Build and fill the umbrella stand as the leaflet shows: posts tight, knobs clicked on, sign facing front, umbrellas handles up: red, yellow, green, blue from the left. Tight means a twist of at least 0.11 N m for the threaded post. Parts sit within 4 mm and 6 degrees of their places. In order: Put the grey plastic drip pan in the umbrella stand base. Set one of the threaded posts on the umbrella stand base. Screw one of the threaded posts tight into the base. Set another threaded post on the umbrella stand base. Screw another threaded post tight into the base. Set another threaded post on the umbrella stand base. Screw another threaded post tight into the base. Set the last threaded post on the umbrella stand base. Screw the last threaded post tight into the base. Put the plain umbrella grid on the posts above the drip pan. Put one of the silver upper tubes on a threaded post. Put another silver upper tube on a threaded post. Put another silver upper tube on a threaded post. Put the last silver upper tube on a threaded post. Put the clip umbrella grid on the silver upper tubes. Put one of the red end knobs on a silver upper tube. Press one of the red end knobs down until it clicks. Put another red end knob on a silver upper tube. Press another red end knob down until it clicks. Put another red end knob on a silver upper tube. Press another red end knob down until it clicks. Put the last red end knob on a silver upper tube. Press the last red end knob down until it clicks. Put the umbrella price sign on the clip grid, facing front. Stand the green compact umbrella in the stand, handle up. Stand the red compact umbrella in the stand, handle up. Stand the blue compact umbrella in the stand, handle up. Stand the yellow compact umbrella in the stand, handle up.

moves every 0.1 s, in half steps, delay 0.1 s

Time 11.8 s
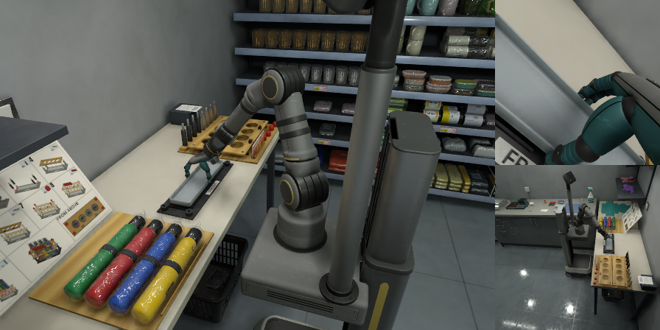C530 R448659501497600498405498532069t512498604i518579605m503580605e515561453

R500514500
hold
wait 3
Rt501518501i499488501m500494500
Rt501500500i500500501m500499500
Rt500499500i500501500m500501500
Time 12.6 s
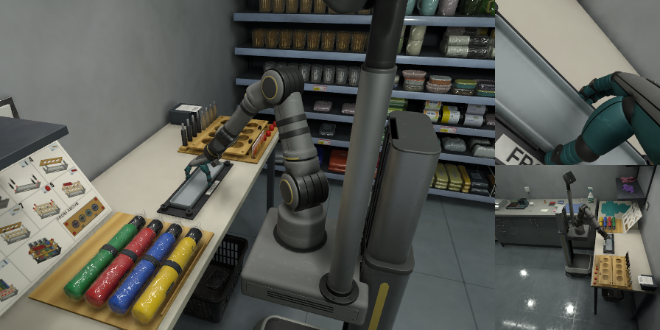C530 R448661501497600498405498532070t513498604i518580605m503580605e514562455

Rt500499500i500501500m500501500
Rt500499500i500501500m500502500
Rt500498500i500502500m500503500
Rt500496500i500505500m500505500
Rt500497500
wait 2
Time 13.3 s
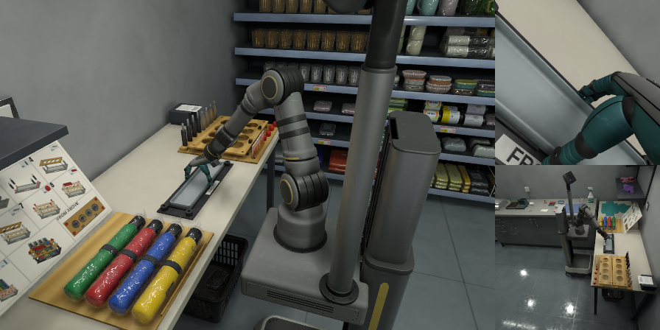C530 R448662501497600498405498532081t513491604i518587605m503586605e515562455

R499486502t500501500
R499460502
R498428499
R500406500
R498392499
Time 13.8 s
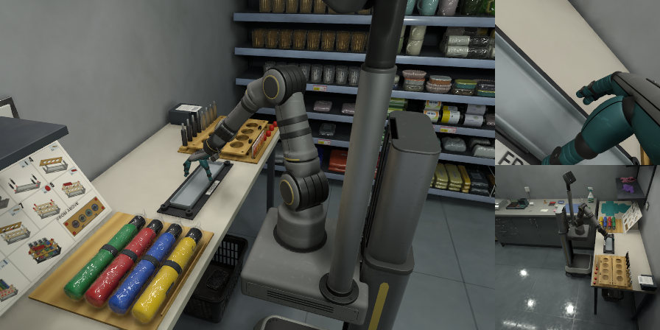C530 R447654501497600498405497532081t513492604i518587605m503587605e515560452

R495384503
R473394507501500498500t500508500i500495500m500494500
R437416518t500514500i500489500m500488500
R399446529501498496500t500514500i500489500m500488500
R372472536t500513500i500489500m500488500
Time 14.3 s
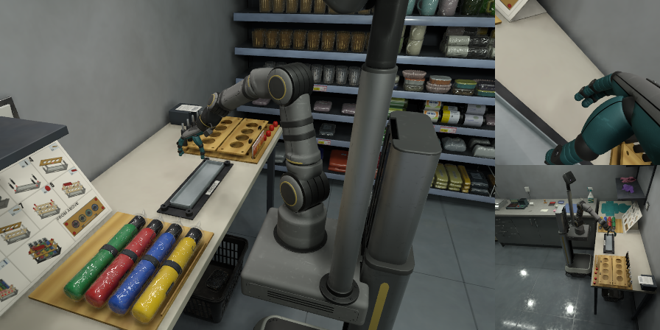C530 R442634502497600499405498532064t513502604i518578605m503579605e518557443

R359488539t500512500i500488500m500488500
R359498539502500499500t500505500i500488500m500489500
R368500535502500499500t500503500i500496500m500495500
R389502528t500503500i500496500m500496500
R420502520502498501500t500507499i500496499
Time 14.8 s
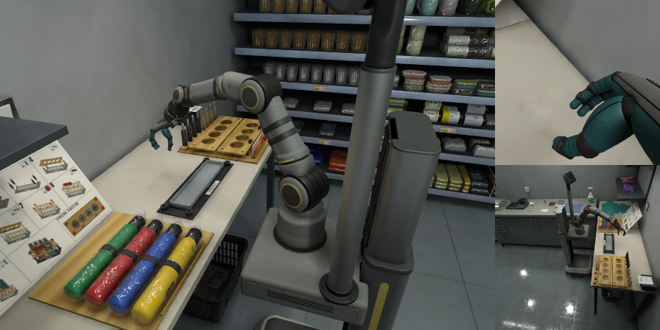C530 R415631510500600499405501531039t513513604i518565606m503565605e501566455

R454502510t500501500i500498500
R480502505502500501500t500503500i500496500m500498500
R493500502t500499501i500501500m500500501
Ri500501500m500501500
Rm500501500
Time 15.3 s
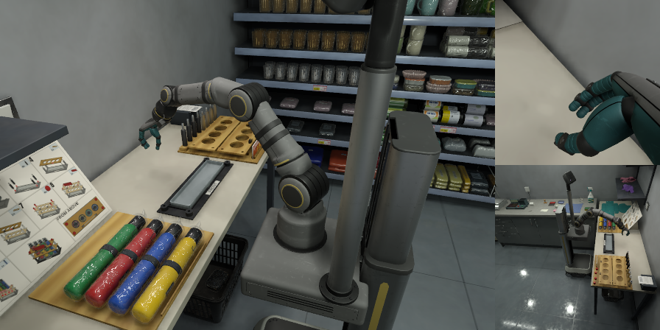C530 R407632512500600500405500531032t513517604i518561605m503562606e494573459

Rt500499500
B500493500
B501482500
B502469500
B503457500
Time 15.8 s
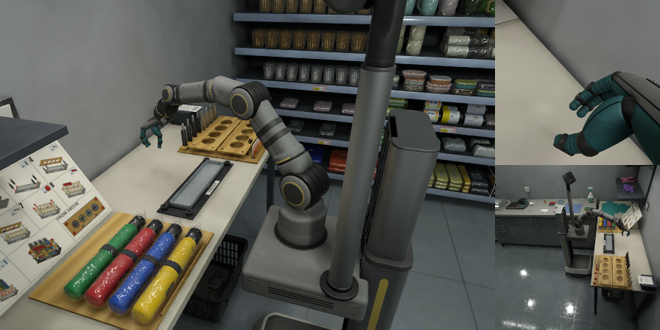C530 R408632517500600500405500531034t513516605i518562605m503563605e494573462

B503448500
B503442501
B504438501
B504437500
B503440500
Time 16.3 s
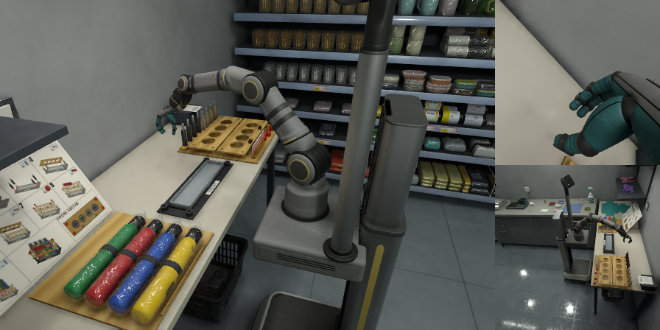C530 R416632546500600500405500531034t513516605i518562605m503563605e501573489

B503445501
B503453501
B502463500
B501476500
B500489500
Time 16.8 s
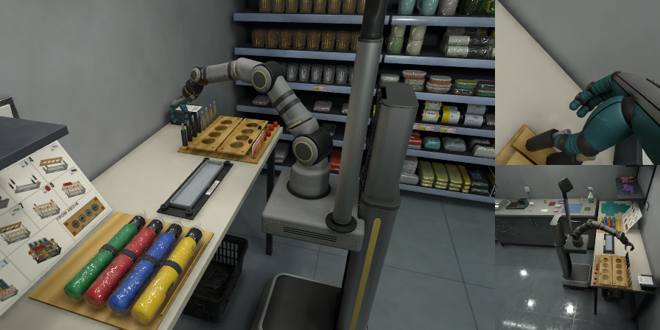C530 R422632571500600500405500531034t513516605i518562605m503563605e508573516

hold
hold
hold
hold
R502520501
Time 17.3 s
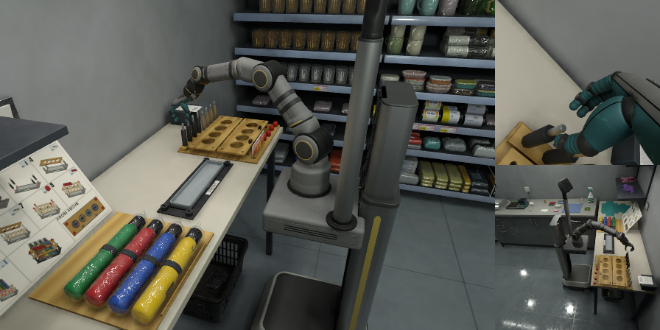C530 R423632572500600500405500531034t513516605i518562605m503563605e509573519

R504540501
R506558502
R505564503
R503562503
R502554501
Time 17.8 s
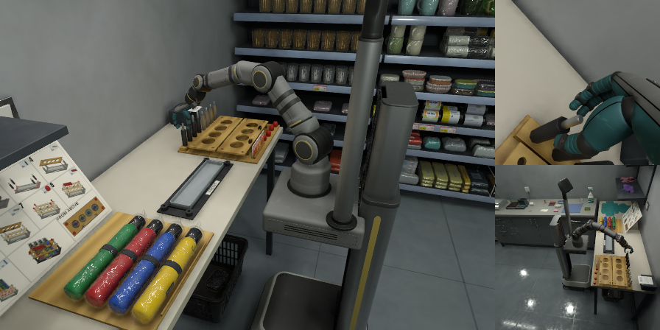C530 R423641572500600500405500531034t513516605i518562605m503563605e509574520

R500538500
hold
hold
Rt500503500i500497500m500497500
Rt500509500i500492500m500491500
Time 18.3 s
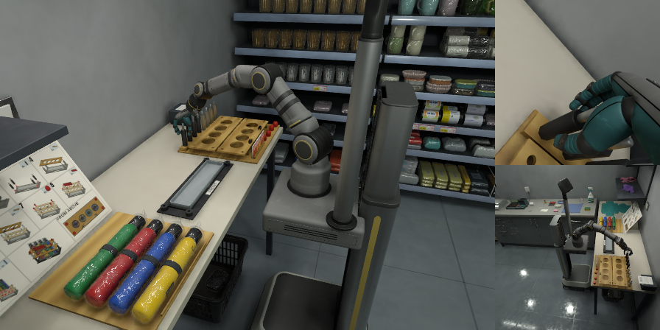C530 R423647572500600500405500531034t513516605i518562605m503563605e508576521

Rt500505500i500495500m500496500
Rt501509498i500495499m500497499
Rt500501500i500498500m500497500
Rt500503500i500496500m500495500
Rt500497500i500501500
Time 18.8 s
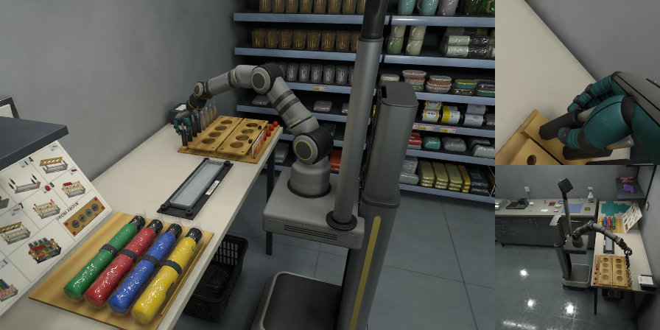C530 R424647572500600500405500531020t513523604i518556605m503556605e508576521

Rt500506498i500497499m500499499
Rt501516495i499491497m500497498
Rt501518495i499490497
Rt502517495i499488497m500495498
Rt502517494i500488496m500494497
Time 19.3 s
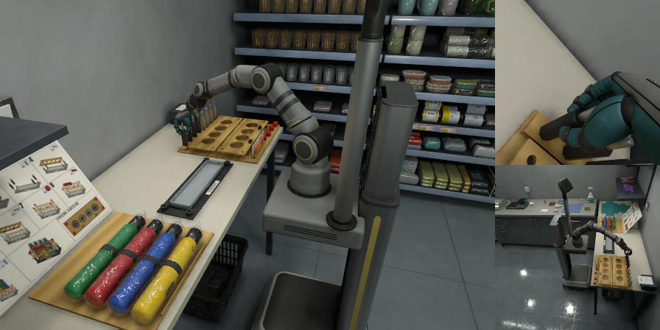C530 R424647572500600500405500531016t513526604i517555605m503554605e508576521

Rt502518493i500486495m501492497
Rt502519493i499485495
Rt502520493
hold
Rt503522492
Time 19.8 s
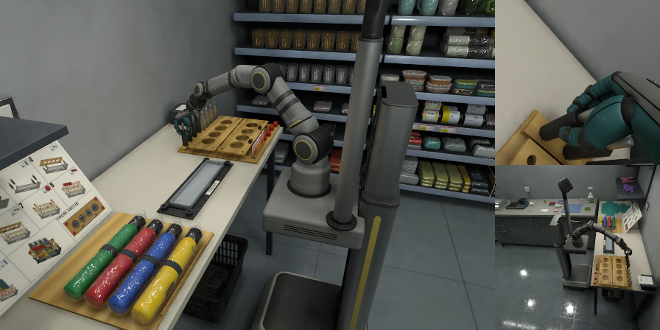C530 R424647572500600500405500531016t513526604i517554605m504554605e508576521

R500494500i500485494m500492497
R500482500t503523491i500484494e500482500
R500464500e500464500
R500446500t503524490e500448500
R500436500i498484494m500491497e501442498
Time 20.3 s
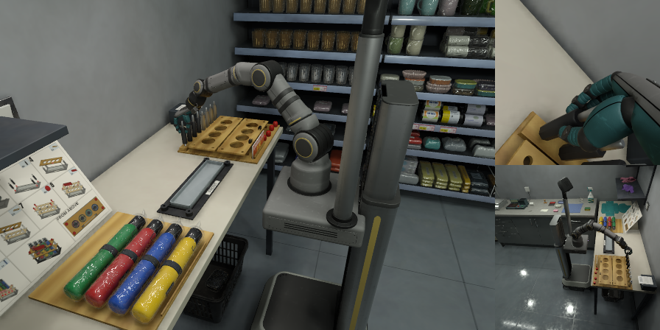C530 R423643572500600500405500531015t513526604i519553605m503554605e508574521

R500434500t503525490i498483494e501440498
R500440500t503525489i498483493e500442500
R500456500i498482493m501491496e499450502
hold
hold
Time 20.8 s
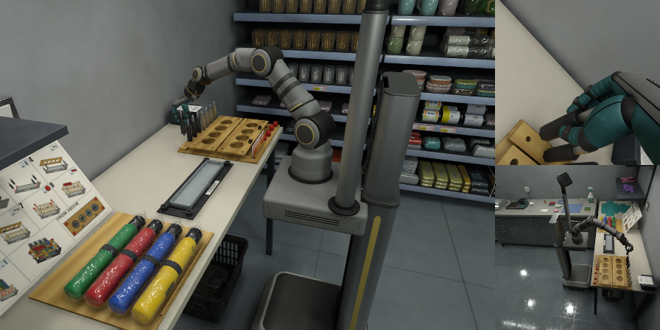C530 R423632572500600500405500531015t513526604i517554605m503553605e508562521

hold
Rt502524490i501483493
hold
hold
R501500465500480500500
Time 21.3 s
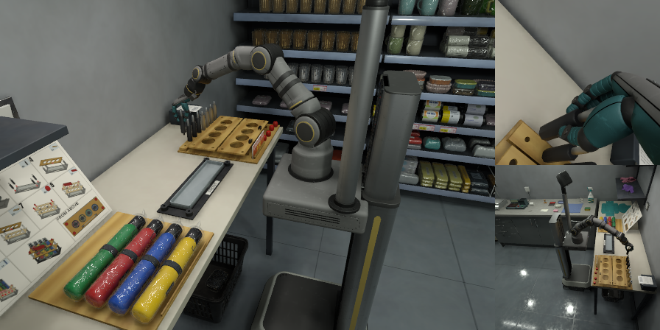C530 R423631572500600500405500531015t513526604i519553605m503553605e508560521

R501502426500460500500t502523491i498485494m500492497
R502502393500442500500
R501502378500434500500
R501502372500430500500
R500504368500428500500
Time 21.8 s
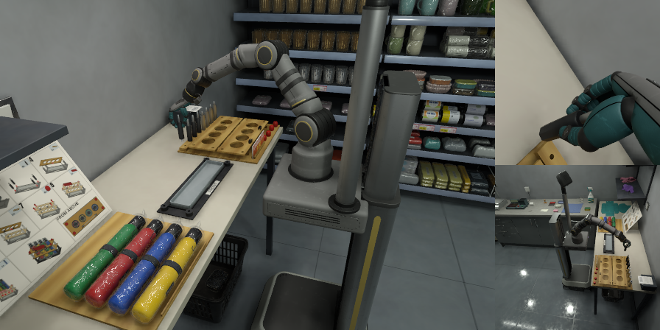C530 R424632555500600500400500500014t513526604i518552604m503554606e512557521

R500504368498428499500
R500504368498428499500
R502504368498428499500
R502504368498430499500
R502504368498430499500t503522491i499487495m501491496
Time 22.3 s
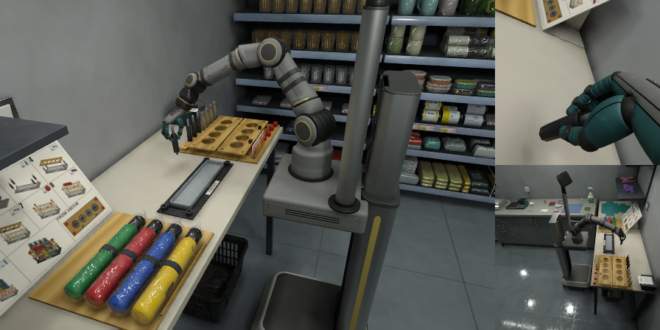C530 R424633528500600501413500452014t513526604i518552604m502554606e513556520

R500504368498430499500
R500504368500428500500
R502504368500428500500
R502504370500430500500
R502502370498430499500
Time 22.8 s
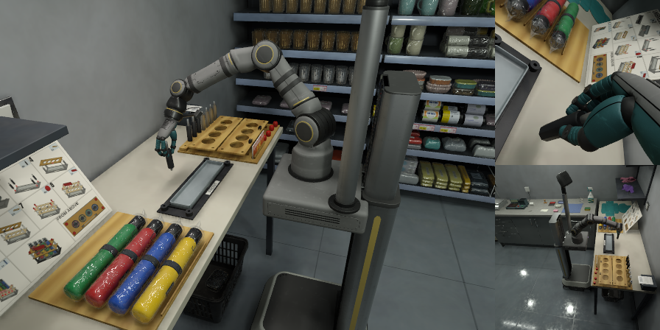C530 R424634501500600501447500415014t513526604i519552604m503554605e508558518

R502504370498430499500
R501504372500430500500
R501508378500434500500
R503516389500440500500
R502534416498454499500
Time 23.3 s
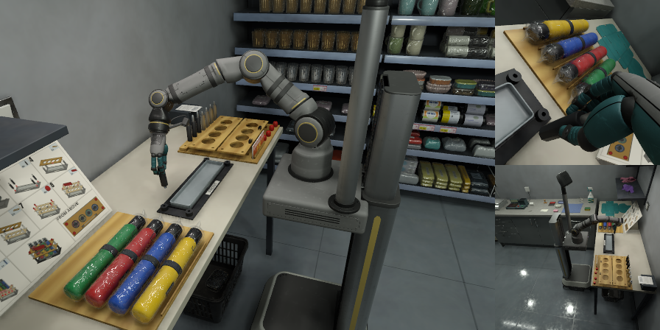C530 R424635475500600500493500400014t513526604i519552604m503554605e498564513

R500546444498470499500
R501540473
hold
R501508498t502523491m501490496
hold
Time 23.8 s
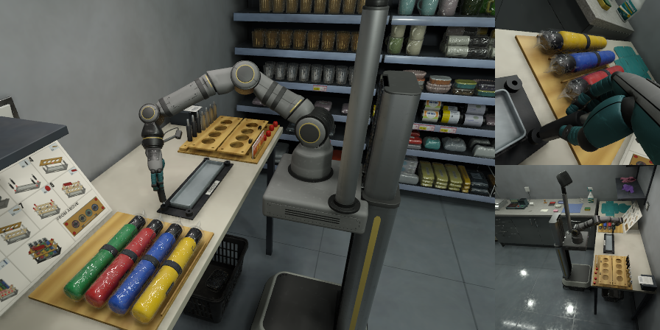C530 R424642466500600500510500401014t513526604i519552604m503554605e491571508

hold
hold
R503502503497500503500
R507506506494500507500
R507510506
R503510503
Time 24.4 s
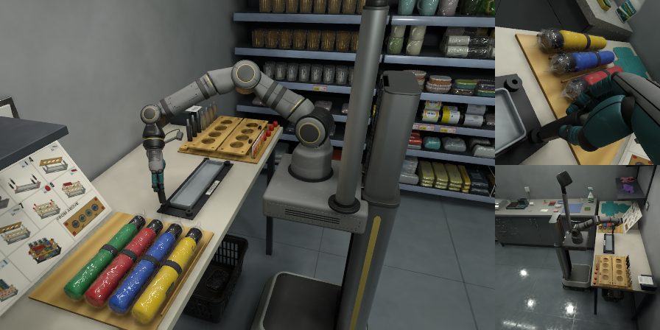C530 R425643466498600498510498401014t513526604i519552604m502554605e491571509

R501510498
R499510498
R500510500t501522491
R499510502
R501508502
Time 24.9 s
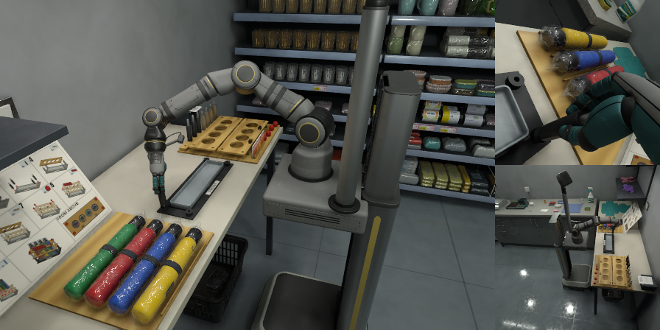C530 R425645466497600497510497401014t513526604i519552604m502554606e491572510

R500508500
hold
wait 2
R499506498500538500500
R499506496500578500500
R500506494499616502500
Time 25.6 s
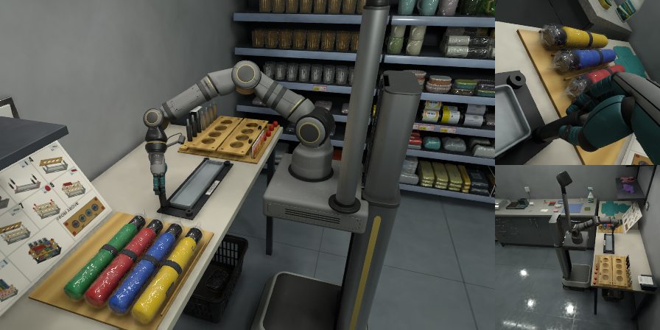C530 R425646466497600497506497400014t513526604i519552604m503553605e492571511

R497506495500630500500t501517494i499491497m501493497
R499506498498602499500t500507498i499498499m500498499
R498506499498560501500t500501500i500501500m500501500
Rt501500500i500502500m500502500
Rt501499500i500503500m500502500
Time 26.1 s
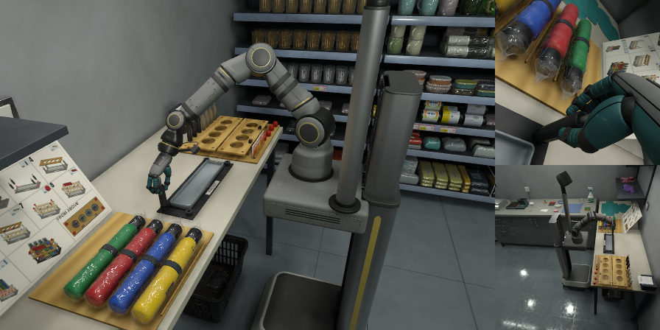C530 R425646465496600500442498418016t513524604i518551604m502553605e502557508

Rt501499499i500503500m500503500
Rt500495500i500506501m500506500
Rt500495500i500506501
hold
Rt500499500m501501500
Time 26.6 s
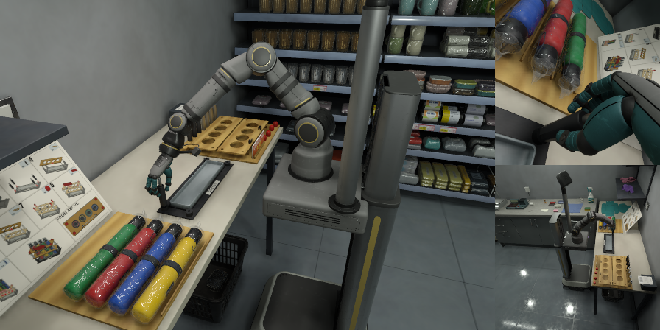C530 R424647465495600500437497422027t513519604i519558605m502559605e503557507

R500496500502492499500i499501500
R494490500511454490500
R492484500519408482500
R493486502529374483500
R497492503532358490500
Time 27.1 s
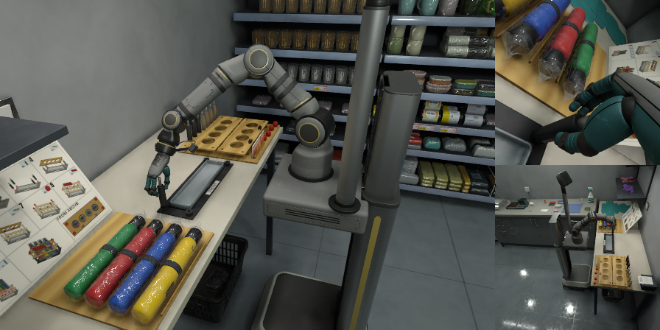C530 R424646465499600503455502411030t513518604i518560605m503561605e499560507

R503498503533354499500
R505500503532352504500
R508500502530350512500
R508500502527358515500t499502500i500498500m500498500
R506500502519396513500t499504500i500496500m500496500
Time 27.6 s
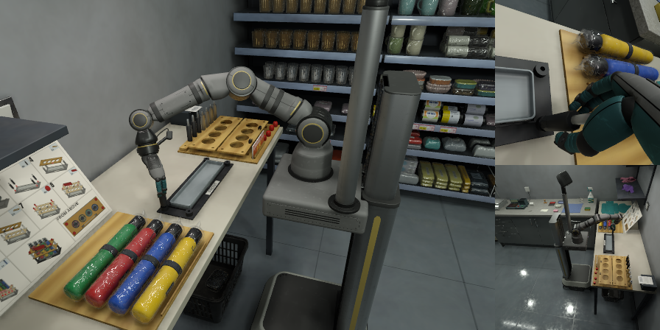C530 R424645465486597520551525417030t513518604i517560605m503561605e487574498

Rm500496500
R501498502503476503500t500504500i500496500m500496500
Rt500503500i500501500m500496500
Rt500503500m500496500
Ri500497500m500499500
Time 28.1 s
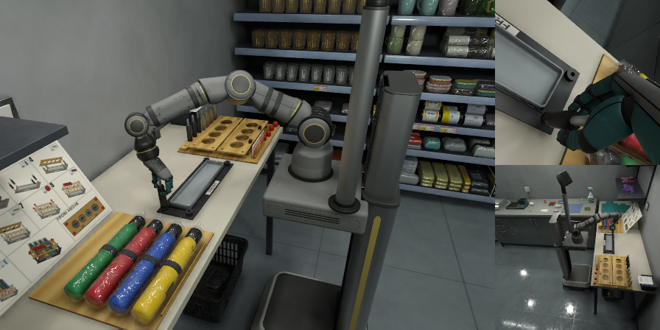C530 R424645465471594518580534450022t513522604i517558605m504555605e486575494

Rt501511497i500489498m500498499
Rt502515495i500486496m500496498
Ri500488496
R501500502500508500500t502515495i499487496m500495498
R500498500500548500500
R498498499500594500500
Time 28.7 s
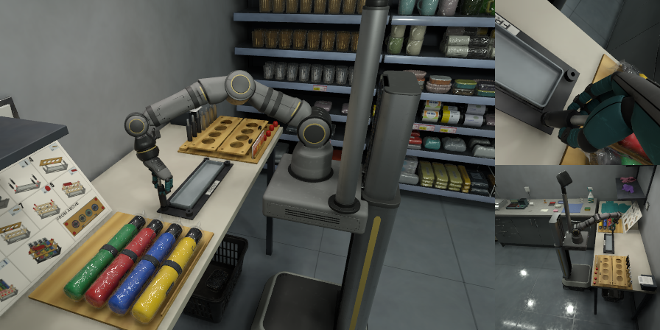C530 R424645465472594518580533450018t513525604i518557605m503553604e486575494

R495498497500630500500
R495498497500646500500t503517495
R494498498499652502500t503519494i500486496m501495499
R494498500499654502500t503522492i500485495m501495498
R494498500499656502500t504523491i499485495
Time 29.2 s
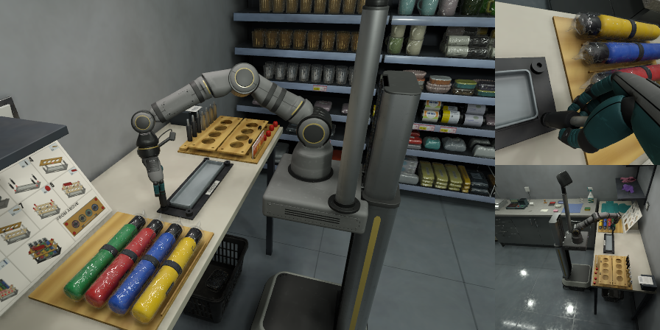C530 R423645465494594534517534408017t512524604i518555605m503552604e490569496

R493498502498656501500
R495498503498654501500
R495498503498654501500
R495498503500654500500
R497498503500654500500
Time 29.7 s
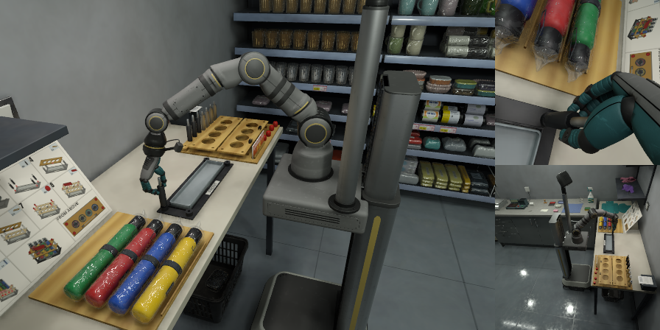C530 R423645466527594521426534442017t511524604i517555605m504552604e497559490

R497498503500654500500
R499498502499654502500e518500416
R499498502501656502500
R501498502502656501500t507524491
R502498501502654501500
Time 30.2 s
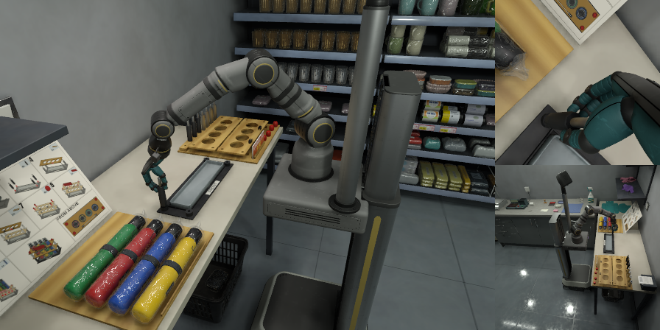C530 R424645467532594485414535538017t510524604i517554605m503552604e502557475

R502498501502654501500
R502498499502654501500
R502498499500654500500
R503500497500654500500t509524491
R503500497500646500500
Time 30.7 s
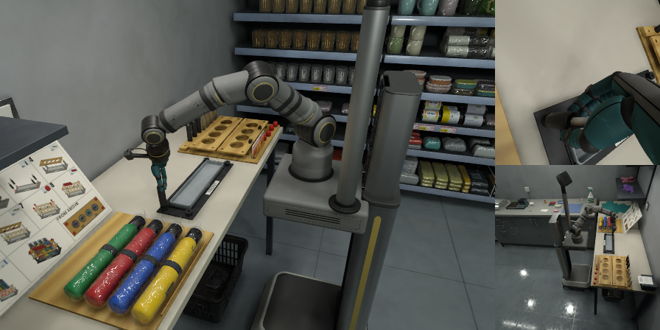C530 R424645466502594466495534594017t510524604i517555605m503553604e500563465

R503500497500606500500
R500500500500560500500
R498500501
hold
hold
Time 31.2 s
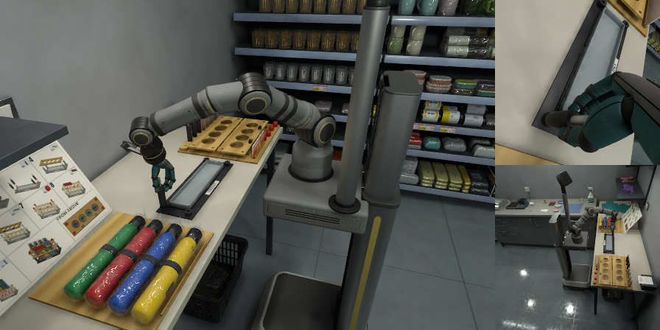C530 R424645466480594473555534576017t513525604i517556605m503553604e496569462

hold
Rt503512497i500491498m500497499
Rt501500500i500499500m500499500
Rt500499500i500501500m500501500
Rt500499500i500501500m500502500
Rt501498500i500502500m500503500
Rt501498500i500502500m500503500
Rt501496500i500504500m501505500
